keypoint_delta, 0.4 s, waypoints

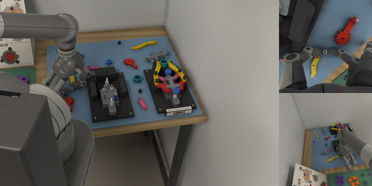R -215 851 845, -2 100 -1, -76 -2 -65, 23, tips 0 -24 157, 30 124 157, 0 22 160, -30 125 157. Base. Camera 1658, 4 71 70, 100 -5 0

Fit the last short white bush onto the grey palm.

R500500500490500493508501508t500506500i500500500m500493500r500500500 B500500500
